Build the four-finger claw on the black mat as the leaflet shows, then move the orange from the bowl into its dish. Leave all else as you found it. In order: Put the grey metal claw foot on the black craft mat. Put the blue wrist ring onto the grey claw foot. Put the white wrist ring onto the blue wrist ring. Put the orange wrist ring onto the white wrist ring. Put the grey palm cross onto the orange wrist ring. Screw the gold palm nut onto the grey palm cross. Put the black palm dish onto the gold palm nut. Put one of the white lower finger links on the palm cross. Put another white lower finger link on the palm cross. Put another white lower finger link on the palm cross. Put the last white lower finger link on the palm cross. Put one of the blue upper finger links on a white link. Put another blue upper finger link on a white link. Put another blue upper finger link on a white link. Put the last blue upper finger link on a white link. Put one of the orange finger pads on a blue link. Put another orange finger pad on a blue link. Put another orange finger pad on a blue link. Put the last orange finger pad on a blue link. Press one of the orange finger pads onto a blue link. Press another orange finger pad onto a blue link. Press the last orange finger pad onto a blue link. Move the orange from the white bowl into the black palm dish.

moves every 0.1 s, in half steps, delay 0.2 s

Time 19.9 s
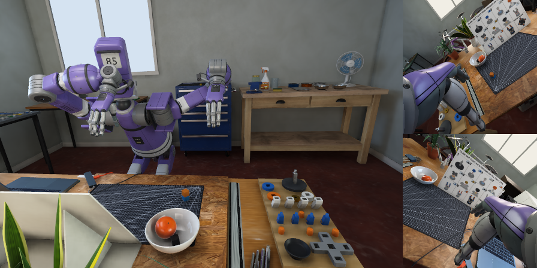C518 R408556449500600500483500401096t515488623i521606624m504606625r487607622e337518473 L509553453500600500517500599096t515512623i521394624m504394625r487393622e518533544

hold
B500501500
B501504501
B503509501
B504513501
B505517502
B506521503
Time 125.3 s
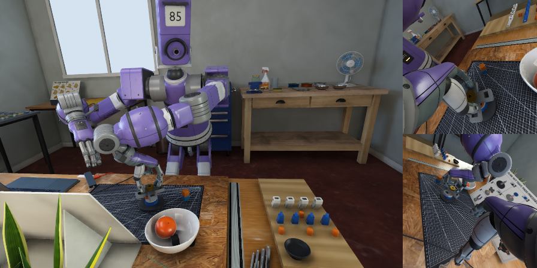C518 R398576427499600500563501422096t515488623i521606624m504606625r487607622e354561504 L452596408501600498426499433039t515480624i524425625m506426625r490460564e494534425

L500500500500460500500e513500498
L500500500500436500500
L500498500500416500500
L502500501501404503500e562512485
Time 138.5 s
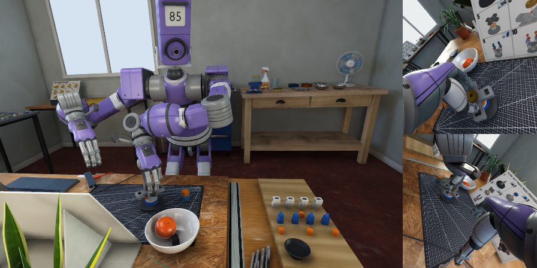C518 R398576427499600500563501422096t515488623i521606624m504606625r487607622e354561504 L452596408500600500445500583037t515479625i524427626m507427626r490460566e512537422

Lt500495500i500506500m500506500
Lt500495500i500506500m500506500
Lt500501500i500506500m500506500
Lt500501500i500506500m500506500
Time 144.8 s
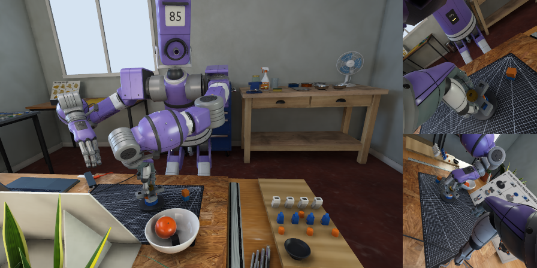C518 R398576427500600500563500422096t515488623i521606624m504606625r487607622e354561504 L452597408501600500519500402039t515480624i523426626m506426625r490460566e512537422

L500500500499402502500e604496504
L502500501501402503500
L502498501501402503500
L500498500499408502500e573470516
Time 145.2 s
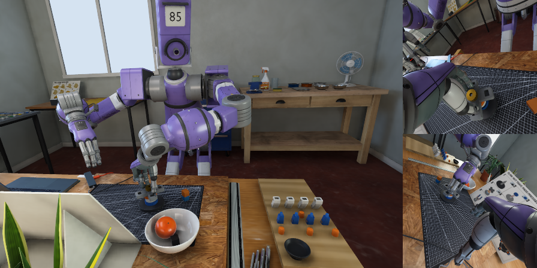C518 R399576427500600500563500422096t515488623i521606624m504606625r487607622e354561504 L452597408502600500580499440039t515480624i523426626m506426625r490460566e533537422

L500500500499422502500e545456510
L500500500499428502500e529444506
L502500501499432502500
L501500503501440503500e504452502
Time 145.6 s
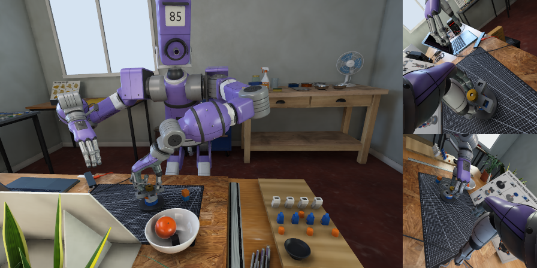C518 R398576427499600500563500422096t515488623i521606624m504606625r487607622e354561504 L452596407501600500600499500039t515480624i523426626m506426625r490460566e544528424

L499500502502442501500
L498500504501434498500
L499500502500422500500
L501498498499414502500
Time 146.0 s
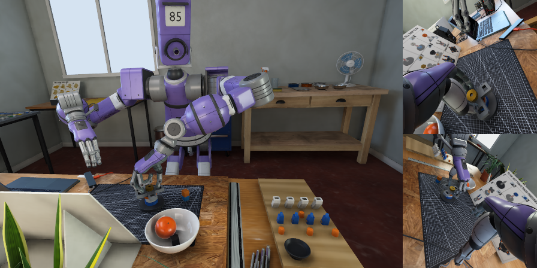C518 R398576427499600500563501422096t515488623i521606624m504606625r487607622e354561504 L452597408501600501589499546039t515480624i523426626m506426625r490460566e544523424

L499500497499406502500e459534488
L498500499500402500500
L500500500499400497500e418526484
L500500500499400497500
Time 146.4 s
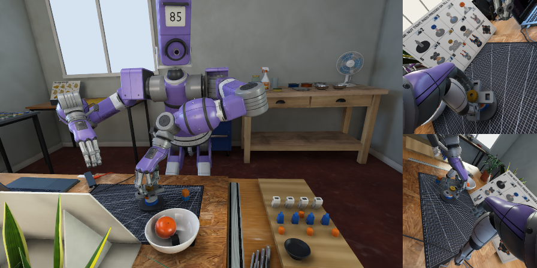C518 R399576427499600500563501422096t515488623i521606624m504606625r487607622e354561504 L452596408498600501540500592039t515480624i523426626m506426625r490460566e537531422

L500500500501400498500e411528494
L502502501501406498500
L501502503499422497500e430502500
L501502503501446498500e446478499
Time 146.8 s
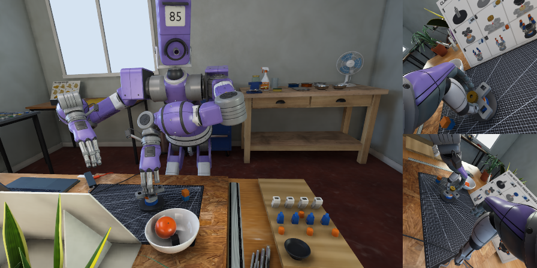C518 R398576427499600500563501422096t515488623i521606624m504606625r487607622e354561504 L452596407498600500468499595039t515480624i523426626m506426625r490460566e519537421

L500498500501472498500
hold
hold
Lt500498500i500502500m500502500
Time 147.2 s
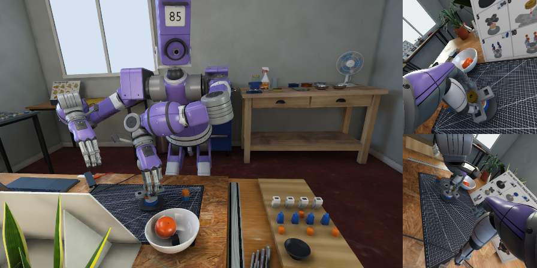C518 R398576427499600500563501422096t515488623i521606624m504606625r487607622e354561504 L452596407499600500445500584039t515480624i523426626m506426625r490460566e512534421

Lt500495500i500505500m500505500
Li500505500m500505500
Lt500496500i500505500m500505500
Lt500496500i500506500m500505500
Lt500496500i500506500m500505500
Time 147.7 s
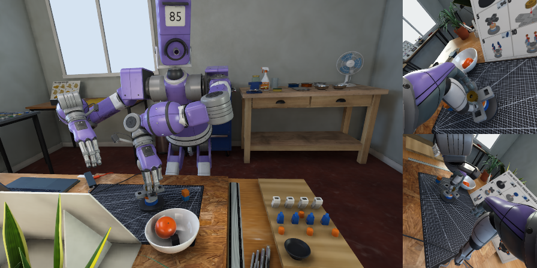C518 R398576427499600500563501422096t515488623i521606624m504606625r487607622e354561504 L452596408499600500445500584029t515476624i523432626m506432625r490460566e512534421

Lt500501500i500506500m500505500
Li500506500m500505500
L500502500i500501500m500505500
Lm500506500
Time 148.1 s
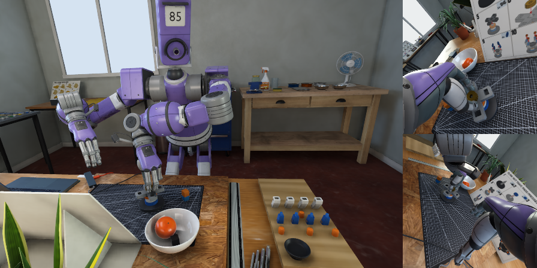C518 R399576427499600500563501422096t515488623i521606624m504606625r487607622e354561504 L452596407499600500445500584023t515476625i524438626m506438626r490460566e512534421

Lt500492498i499505498m500503498
L499500502t501484496i499510497m500506496r500500497
L499500502500502500500t502477494i498513496m500509495
L497500501500520500500t502482496i499511497m500508497r500500497
L498498499500546500500t501485497i498510497r500500497
L498500499500572500500t502485496i498511496m499508496e556470496
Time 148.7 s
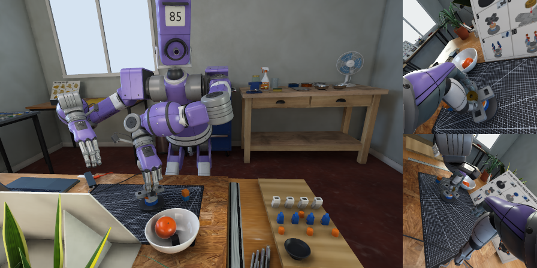C518 R398576427499600500563501422096t515488623i521606624m504606625r487607622e354561504 L452596408499600500447500585019t515473624i524439626m506439625r490460563e513534421

L497500501500590500500r500500497
L497500501500598500500t503481495i498511496m499509496r500499497e581470504
L496500503502600501500t503479494i498512496
L496500503502598501500t503478493i498513495m500510495r500499498e577476513
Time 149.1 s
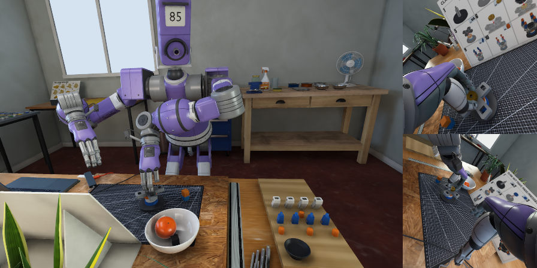C518 R398576427500600500563500422096t515488623i521606624m504606625r487607622e354561504 L452597407500600500503500600019t514473624i524439626m506440625r490460560e527528421

L498502504500598500500r500499498
L498504504502598501500e547466513
L499506506502596501500e516448508
Re500502500 L500504504501578503500m500510496r500499499e489438503
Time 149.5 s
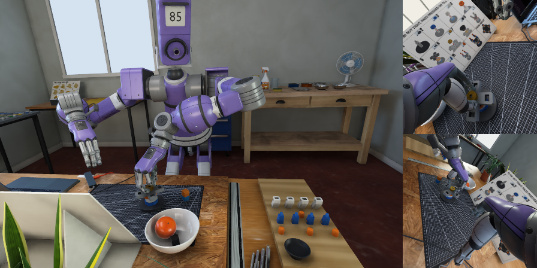C518 R399576427499600500563500422096t515488623i521606624m504606625r487607622e354561504 L451597408501600501571499571018t514473624i525440625m506439625r490458557e541521424

L499504502502560501500
L498504499500548500500e489492499
L498504499500544500500e515548497
L500506500502552501500e526586498
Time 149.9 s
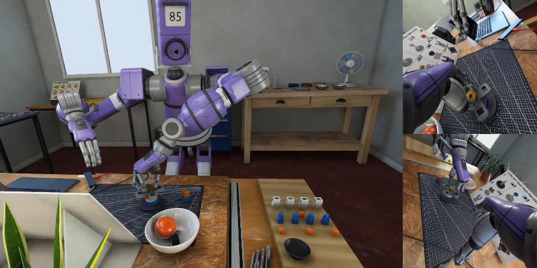C518 R398576427499600500563501422096t515488623i521606624m504606625r487607622e354561504 L451597408501600501597499524018t515473624i525440625m506440625r490457556e538512424

L500506500503566499500e510608498
L502506501501576498500
L504506502500586500500
L504506502503594499500
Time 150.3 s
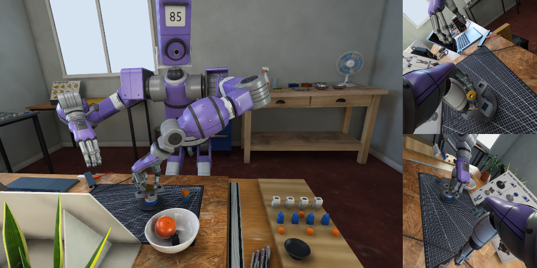C518 R399576427499600500563500422096t515488623i521606624m504606625r487607622e354561504 L451597408501600500598499480018t517473624i525439625m506440625r490457556e540530423

L504506502503600499500
L504506502501602498500
L504506502499588497500t497479493i497515495m500508497e411502494
L504506502500570496500
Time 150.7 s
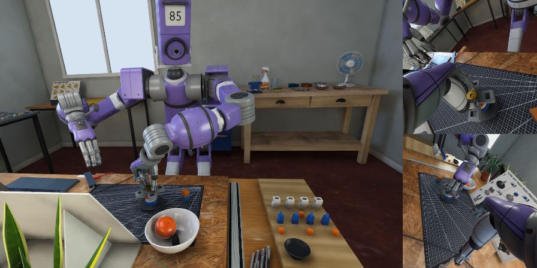C518 R398576427499600500563501422096t515488623i521606624m504606625r487607622e354561504 L451597408500600500561500421017t520472624i525439625m506441625r490457556e523537422

L504506500500544496500t493479493i497514495m500506497
hold
Lt490479493m500504498
hold
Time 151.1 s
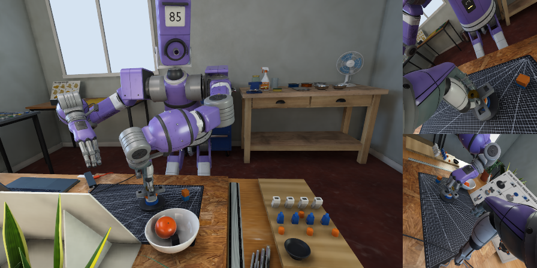C518 R398576427499600500563501422096t515488623i521606624m504606625r487607622e354561504 L451597409500600500523500403017t523472624i524438626m506443624r490457556e513537422

L504506500501502498500t491483494i498512496
L504504500t496493498i499505498m500502499
L503500499t500501500i500499500m500499500
Lt500501500i500499500
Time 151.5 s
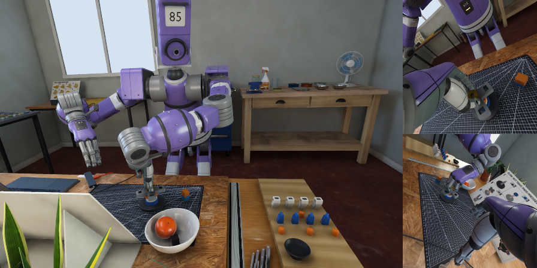C518 R398576427499600500563501422096t515488623i521606624m504606625r487607622e354561504 L451597409500600500522500402017t523472624i524438626m505442624r490457556e513537422

Lt500502500i500499500m500498500
L504496500t500502500i500499500m500498500
L505490498498498499500t499504500i500496500m500495500
L514482494500490500500t496509501i500489500m501485500r500502505
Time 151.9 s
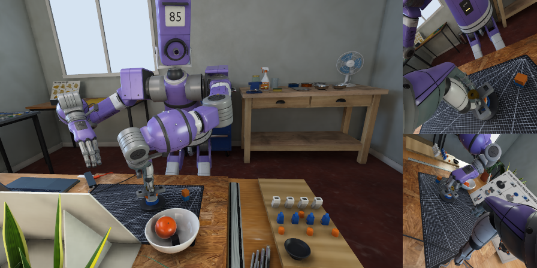C518 R398576427499600500563501422096t515488623i521606624m504606625r487607622e354561504 L451596409501600500522500402022t523475624i524435626m505439625r490457556e513537422

L528476485500482500500t494514501i500485500m501478499r500501505
L547474475500470500500t494517501i500483500m502475499r500500506
L562476467500458500500t496516500i500484500m501483500r500501505e580482503
L574484462500450500500t498509500m500493501r500501505e590484509
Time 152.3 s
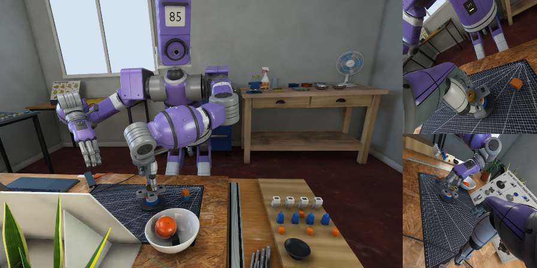C518 R398576427499600500563500422096t515488623i521606624m504606625r487607622e354561504 L458592405501600500535499406055t518488625i524420626m506417625r490458561e522535421

L580492458500446500500r500501503e590492513
L584496456502444501500e590496522
L585498454502444501500t499499500e586496529
L584502456500444500500r500500501e577498529
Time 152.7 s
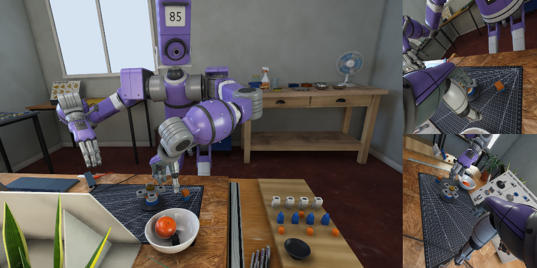C518 R398576427500600500563500422096t515488623i521606624m504606625r487607622e354561504 L475589396501600500569500428073t516497625i524409626m506410625r490459565e542532424

L583504458500444500500e573500533
L584502456500444500500e566498534
L587504455500442500500e559498533
L585508454500442500500e554498535
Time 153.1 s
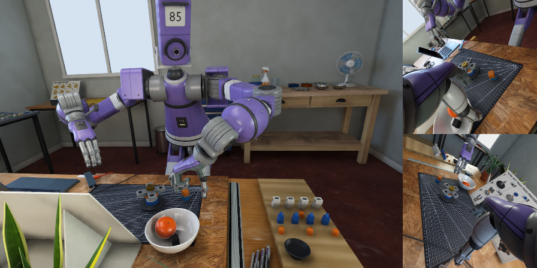C518 R398576427499600500563500422096t515488623i521606624m504606625r487607622e354561504 L493590386500600501593500464072t515497625i524409626m506410625r490459566e558532431

L584508456498444499500
L583508458498446499500
L584510456500444500500
L585514454500442500500
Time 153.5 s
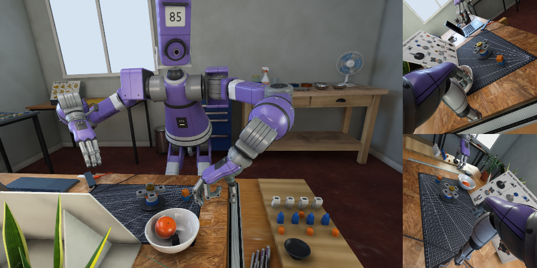C518 R398576427499600500563500422096t515488623i521606624m504606625r487607622e354561504 L512591376500600501600500507072t515497625i524409626m506410625r490459566e569532438

L587516455498442499500e524496519
L584514456498444499500e519494519
L584514456498444499500e515498515
L583520458500444500500e511504510
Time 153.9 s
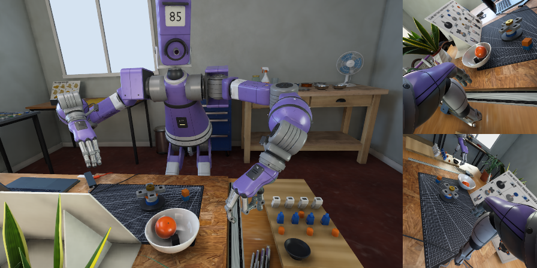C518 R398576427499600500563500422096t515488623i521606624m504606625r487607622e354561504 L530594365499600501587500549072t515497625i524409626m506410625r490459566e574531443

L581518457500444500500e504502505
L575518460498450499500e499502497
L566516464498456499500
L548514473499466497500
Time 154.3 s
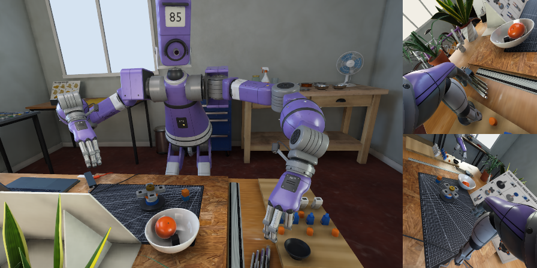C518 R399576427499600500563500422096t515488623i521606624m504606625r487607622e354561504 L548598356499600501560500580072t515497625i524409626m506410625r490459566e575532444

L531510484499478497500
L514504491498490499500
hold
hold
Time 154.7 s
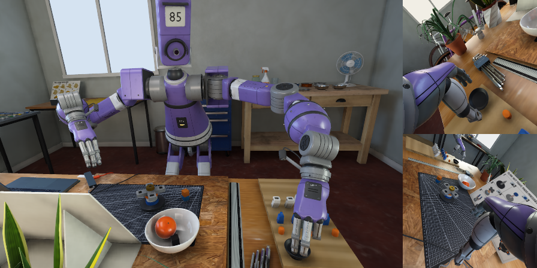C518 R398576427499600500563501422096t515488623i521606624m504606625r487607622e354561504 L556600351499600500544500590072t515497625i524409626m506410625r490459566e574533443

L500502500
hold
hold
L497502501
L495508502
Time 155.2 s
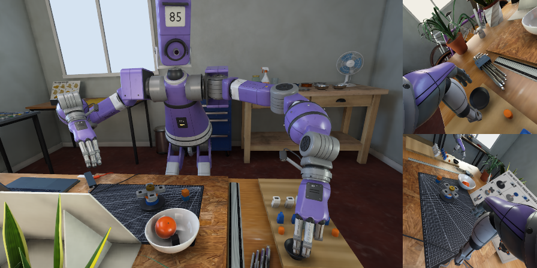C518 R398576427499600500563501422096t515488623i521606624m504606625r487607622e354561504 L556600351499600500544500590072t515497625i524409626m506410625r490459566e574533443

L495518502501498498500
L493526501
L496528500
L498526499
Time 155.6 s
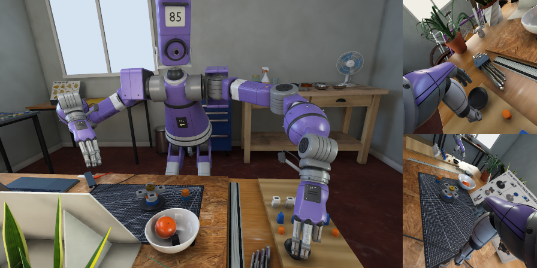C518 R398576427499600500563501422096t515488623i521606624m504606625r487607622e354561504 L555603352500600500543500590072t515497625i524409626m506410625r490459566e573534442

L500520500
L500512500
hold
hold
